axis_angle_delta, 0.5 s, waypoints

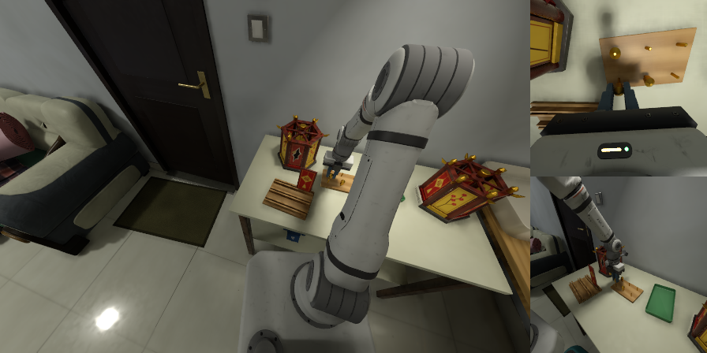R 520 -124 72, 0 0 -100, -26 -96 0, 18. Base. Camera -1 154 706, 62 3 -79, 5 -100 0

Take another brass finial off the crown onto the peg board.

position: -0.1 -0.1 -1.4; gripper: 0.0
base: 0.0 0.0 0.0
